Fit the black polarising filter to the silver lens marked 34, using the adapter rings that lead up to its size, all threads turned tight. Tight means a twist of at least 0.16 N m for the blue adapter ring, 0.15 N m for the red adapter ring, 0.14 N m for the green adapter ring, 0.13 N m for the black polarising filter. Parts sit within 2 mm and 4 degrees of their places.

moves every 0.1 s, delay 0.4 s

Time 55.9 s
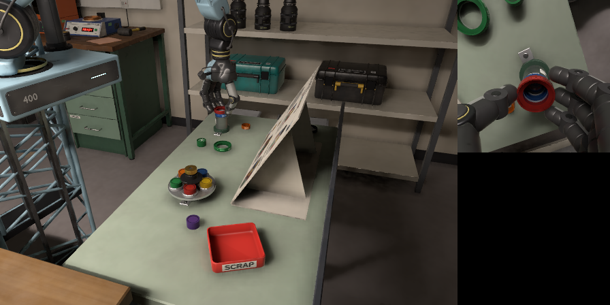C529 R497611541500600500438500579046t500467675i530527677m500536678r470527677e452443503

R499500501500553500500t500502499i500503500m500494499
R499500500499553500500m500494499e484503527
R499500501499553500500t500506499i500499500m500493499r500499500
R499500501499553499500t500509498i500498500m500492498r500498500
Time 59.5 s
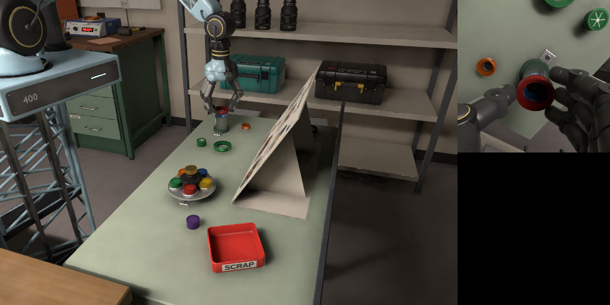C529 R497611542500600500403500475049t500466676i530528677m500537679r470528677e413467568

R499500500500455500500i500509500r500510500
R499499500500455501500i500507501m500503500e511486483
R499499499500455501500t500498500m500499500r500504501
R499500500500454500500
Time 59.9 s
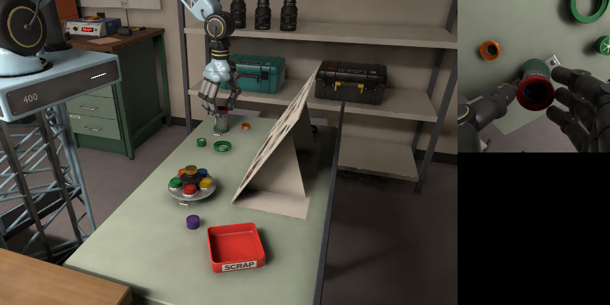C529 R496611542500600500422500437053t500463676i530531677m500539679r470531677e415463564

R499500499500454500500i500501500m500497500e512487481
R499499499500454501500
R499499500500453501500
R500500499501453501500e513489479
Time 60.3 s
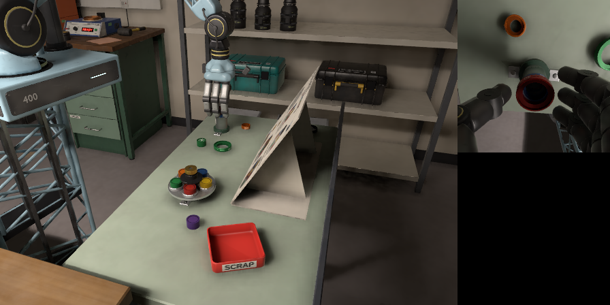C529 R496611542500600500481500402062t500458676i530539678m500543678r470540678e420457557

R499500499501452501500
R499500499500451500500
R499499499500450500500
R499499499500449501500
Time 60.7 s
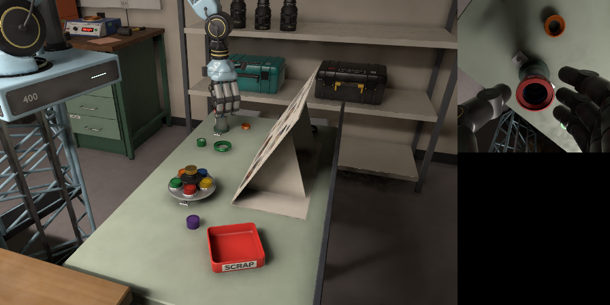C529 R496611542500600500557500418060t500458676i530540678m500540678r470540678e427450546

R500500499501448501500
R500500499501447501500e515493476
R500500498500446501500
R500500499500446501500
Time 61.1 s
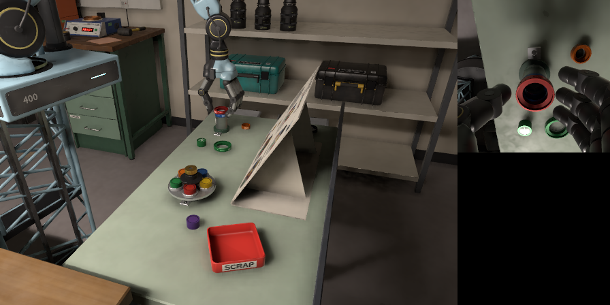C529 R496611542500600499596499471060t500458676i530540678m500540678r470540678e431446538

R501499499501447500500
R501499498501447500500
R500499499500446501500
R501500500500446501500e513500478
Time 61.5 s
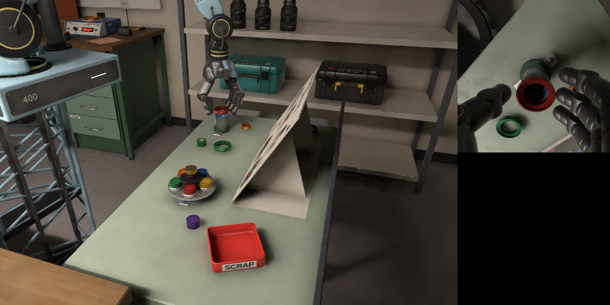C529 R496611541500600499586500551060t500458676i530540678m500540678r470540678e438443528

R501501500501447501500
R500500499501447500500
R501500499501447500500
R501500500500447500500e513503478
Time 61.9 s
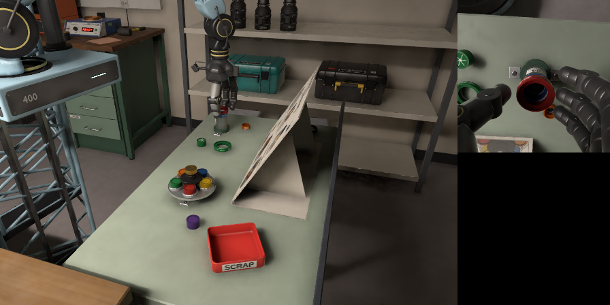C529 R496611541500600499521501598060t500458676i530540678m500540678r470540678e444442516

R501500501500446501500
R500500501500446501500
R500500500501447500500e513504477
R500499501501447500500
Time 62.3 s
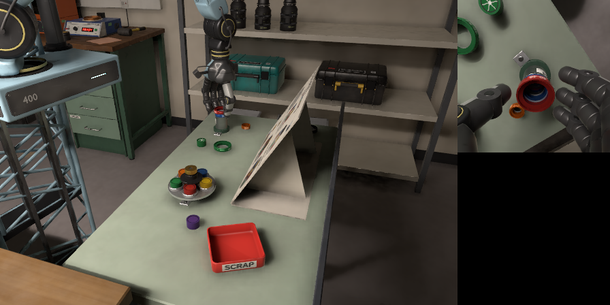C529 R497611541500600500443500582060t500458676i530540678m500540678r470540678e450442506

R500499501501447500500
R500500500501450500500
R500500500501460500500e509507482
R499500501500473500500
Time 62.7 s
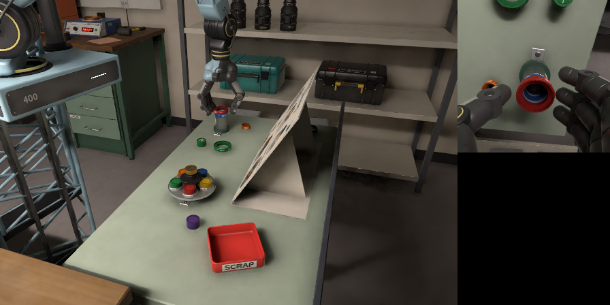C529 R497611541500600500400500504059t500458676i530540678m500540678r470540678e458445493

R499500501500487500500
hold
hold
hold
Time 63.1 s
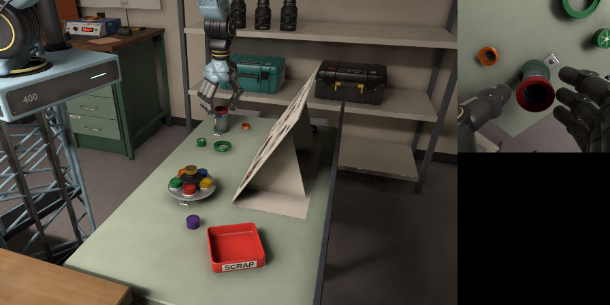C529 R497611541500600500414500449059t500458676i530540678m500540678r470540678e462447486

R500500500500502500500t500503500i500497500m500497500r500497500
R500500500500503500500t500506500i500494500m500493500r500493500
R500500500500504500500t500509500i500490500m500490500r500490500
R500500500500505500500t500511500i500489500m500489500r500489500
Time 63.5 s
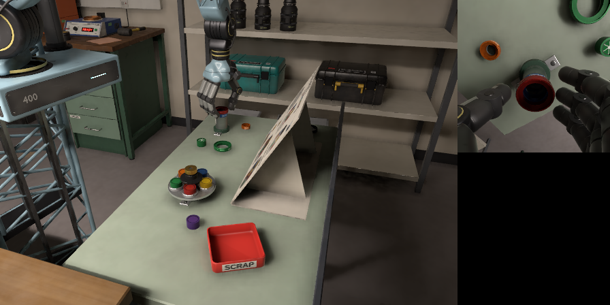C529 R497611541500600500418500443059t500458676i530540678m500540678r470540678e462448485

R500500500500506500500t500501499i500500499m500498499r500500499
R500500500500509500500t500506498i500500499m500495498r500499499
R500500500500518500500t500514495i500497498m500490497r500496498
R500500500500528500500t500519494i500492498m500487497r500492498
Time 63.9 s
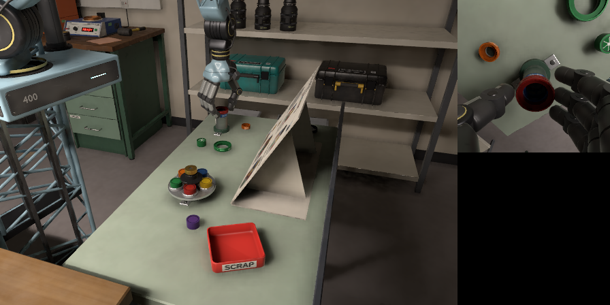C529 R497611541500600500415500447049t500463676i530533678m500536679r470533678e462448485

R500500499500539500500
R499499499500548500500t500520494i500492498m500483496r500492498
R498499499499553500500i500494499m500482496e485492527
R498499499499554500500m500481496
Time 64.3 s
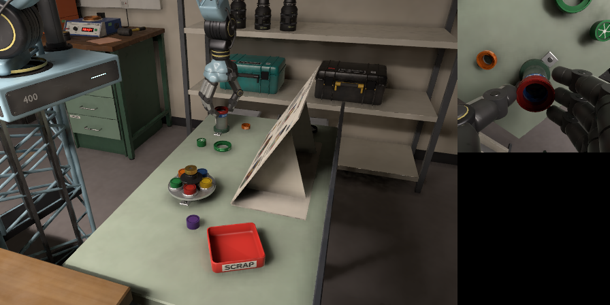C529 R497611541500600500406500467046t500467675i530530677m500536678r470529677e461447487

R498499499499554500500m500480496r500497500
R498499499500554500500t500519494
R498499500499553499500e484496527
R498499500499553499500
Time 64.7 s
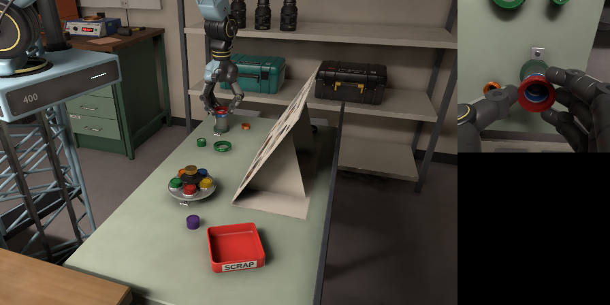C529 R497612541500600500408500538045t500469675i530522675m500537678r470521675e457444496

R498499501499554500500t500520494i500497499m500478495r500497499
R498500501499554500500e485499527
R498500501499553499500
R499499502499553499500
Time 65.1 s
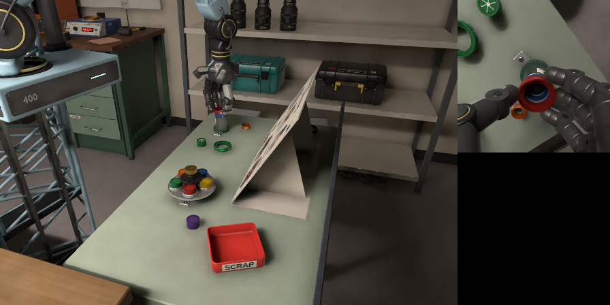C529 R497611540500600500464500593045t500469675i530522675m500537679r470521676e451443506

R499499501500554500500e484502527
R500499501500554500500
R500499502499553500500
R500499502499553500500
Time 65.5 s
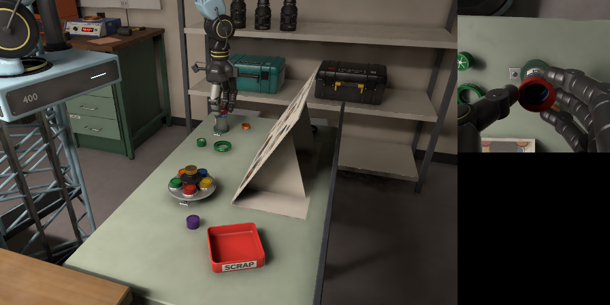C529 R496611541500600500543500590045t500469675i530521675m500537679r470520676e445442516

R500499501499554499500
R501499501499554499500
R501499501499552500500
R501499500500551500500e484510526
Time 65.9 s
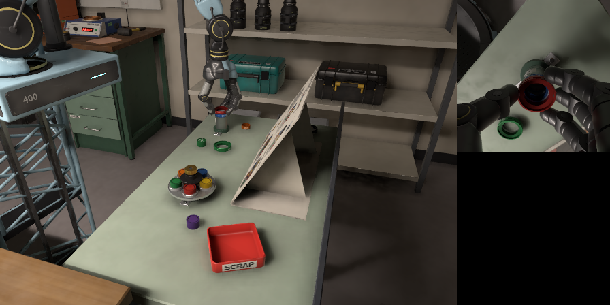C529 R495612541499600500595500531045t500469675i530521675m500537679r470520676e438443527

R501499500500550499500
R501499500499549499500
R501499499500548500500
R501499499500548500500
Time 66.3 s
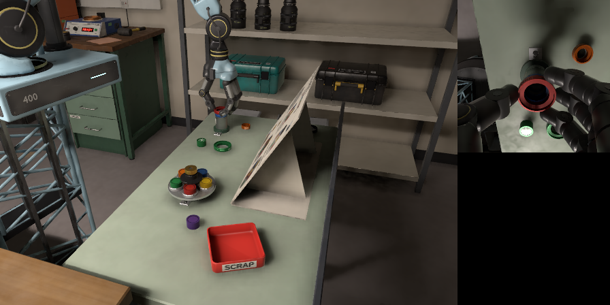C529 R495612542499600500588500452045t500469675i530521675m500537679r470520676e432446538

R501499499499548500500e485514524
R501499499499547499500
R501499498500546499500e486514521
R500498498500545500500
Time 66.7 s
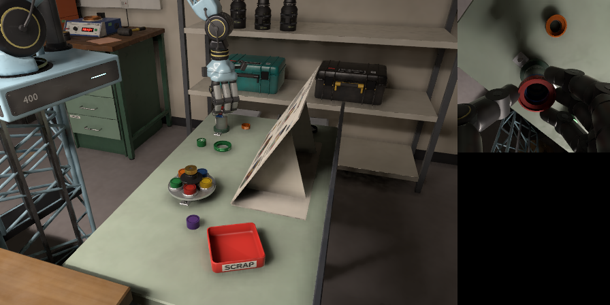C529 R496612542500600501532501405045t500469675i530521675m500537679r470520676e426451548

R500499498500545500500
R500499498500545499500
R499499498499545499500t500519494i500500501r500495499e487516518
R498499499499543500500
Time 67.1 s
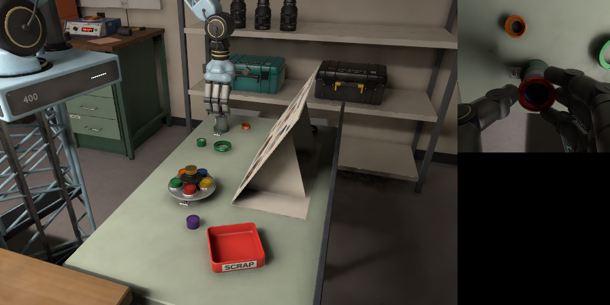C529 R496612543500600500463500407045t500469675i530521675m500537679r470521676e420457557

R499500499500537500500e491515514
R499501499500526500500
R498500500500513500500
Rm500477494r500493497
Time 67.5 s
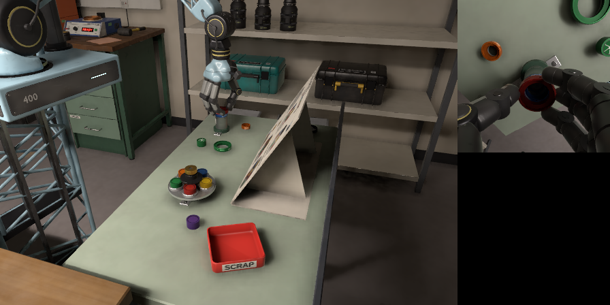C529 R497611542500600500413500450045t500469675i530519675m500537679r470522676e415463564

hold
hold
R498500500500502501500t500511497m500487497r500497499
R498500500500503501500t500501500m500499500r500500501
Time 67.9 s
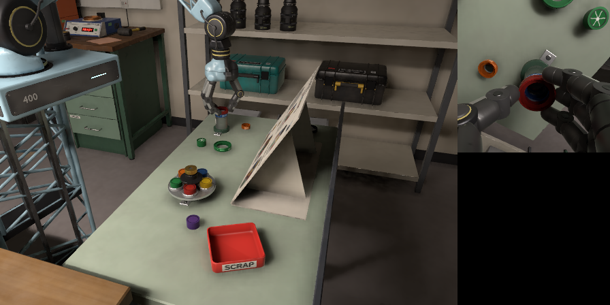C529 R497611542500600500402500479045t500469675i530519675m500537679r470522676e412468568

R499500500500503500500t500499500m500501500r500501500
Ri500501500m500501500r500501500
R499500500t500500499i500502500m500501500r500501500
R499499500500498500500t500499500i500503500m500501500r500501500
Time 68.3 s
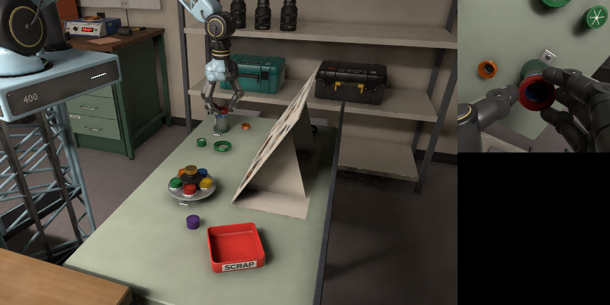C529 R497611542500600500402500481045t500469675i530519675m500537679r470521676e412468568

R499494500500487500500t500496500i500506500m500505500r500505500
R499489500500474501500t500491500i500516502m500507499r500514501
R499483499500464501500t500487500i500523502m500509499r500517501e501479485
R500479499500457500500t500487500i500520502m500509499r500517501e500474481
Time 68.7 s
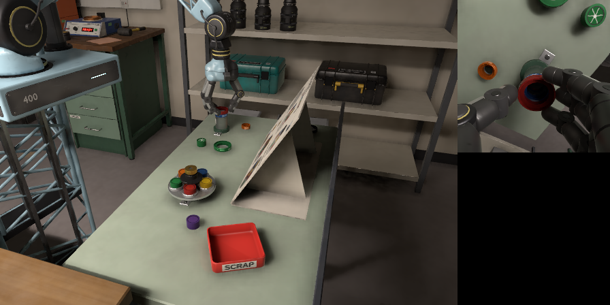C529 R497611542500600500402500482049t500467675i530519675m500539679r470523676e412468569

R500475496500454500500t500489500i500515501m500509499r500515501e500470477
R500473491500454501500m500506500e502469473
R500474486500455501500m500502500e503469470
R501478481500456501500i500502500m500499500e506471468
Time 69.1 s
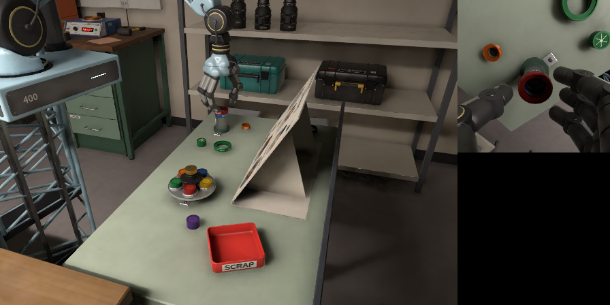C529 R497606542500600500418500443066t500458676i530537677m500547679r470536677e413462564

R500483477500457501500m500497500e509474467
R500488472500459501500m500497500e511477466
R500493469500460500500m500497500e514480466
R501496468500461500500m500497500e515483466
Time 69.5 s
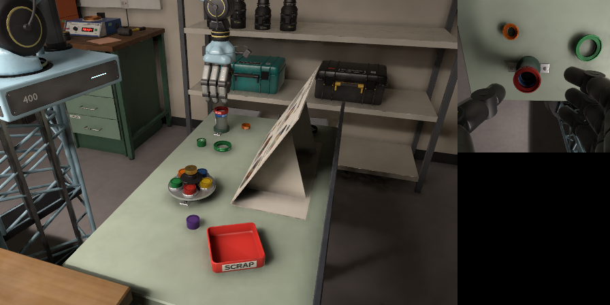C529 R497595537500600500474500403080t500450676i530547678m500553678r470548678e413448553

R500501469500461501500m500498500e517487467
R500506471500461501500e519491469
R500510472500461501500e521494471
R500516476500460501500e523498472
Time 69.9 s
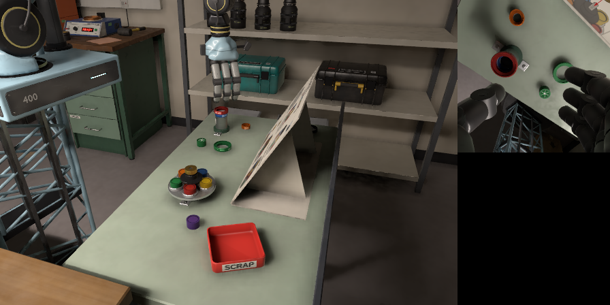C529 R497590525500600500536500407078t500449676i530548678m500550678r470548678e418438538

R500521480500460500500e526503474
R500525483501459500500e528505475
R499529487501457501500e530509475
R499531490500456500500
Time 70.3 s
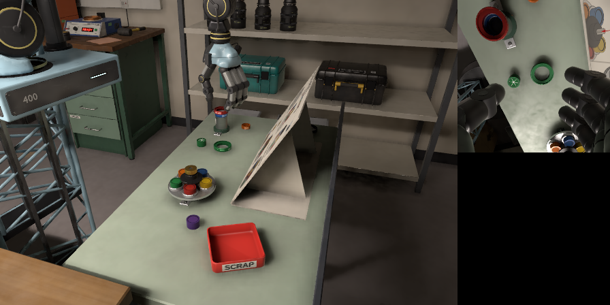C529 R497593512500600500583500444076t500449676i530548678m500549678r470548678e426433524

R500529493500454500500
R499526496501451500500
R500521498501456500500
R500515499501466500500
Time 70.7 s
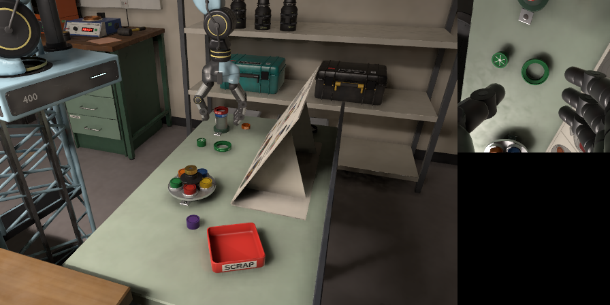C529 R497605506499600500600501505076t500449676i530548678m500549678r470548678e439436513

R500508501501480500500
hold
hold
R499500500
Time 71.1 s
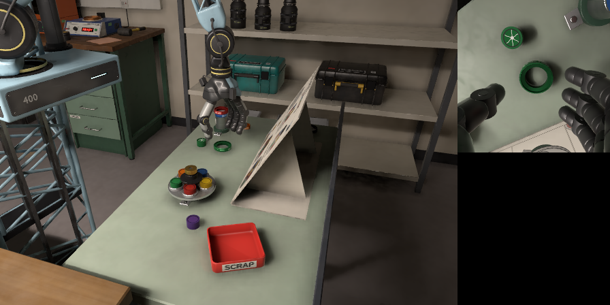C529 R498617504500600500571500571076t500449676i530548678m500549678r470548678e452442501

R499500500500500500500
hold
R500501500
R500505500t500504500i500498500m500498500r500498500
R500509500t500501500i500499500r500499500
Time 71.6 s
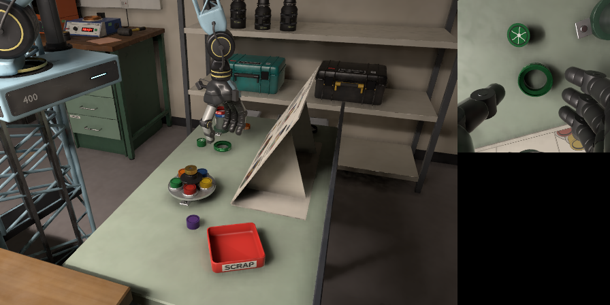C529 R498617504500600500566500575076t500449676i530548678m500549678r470548678e453442499

R500513500t500504500i500498500r500498500
R500515500t500500501i500499500r500499500
R500516500i500500501
R500514500t500499500i500501500
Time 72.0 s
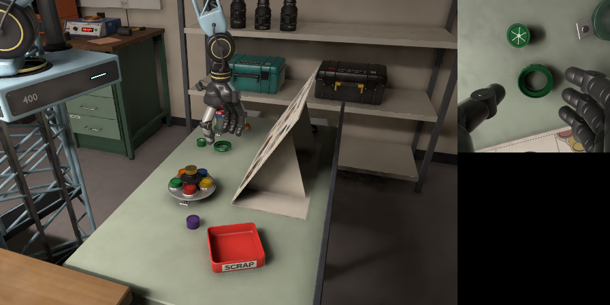C529 R498619504500600500566500575075t500450676i530548678m500548678r470548678e454443499

R500510500
R499506500
hold
R500500500
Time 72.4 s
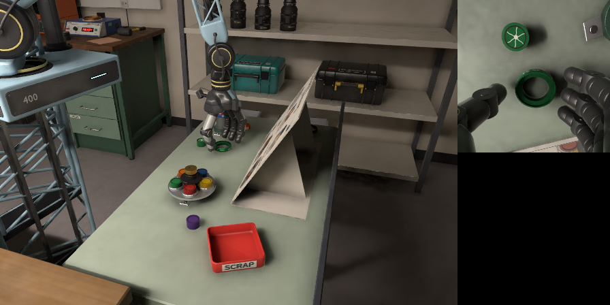C529 R498626505500600500566500575073t500451676i530547678m500547678r470547678e458448500

Ri500499500
hold
Rt500502500i500498500m500498500r500498500
Rt500506500i500494500m500494500r500494500
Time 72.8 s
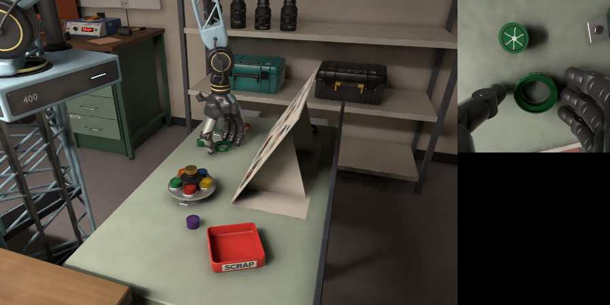C529 R497628505500600500566500575073t500451676i530548678m500547678r470547678e460450500

Rt500509500i500491500m500491500r500491500
Rt500511500i500489500m500489500r500489500
Rt500502500i500499500m500499500r500499500
Rt500506499i500497499m500497499r500497499
Rt500508498i500497499m500496499r500497499
Rt500510498i500495499m500494499r500495499
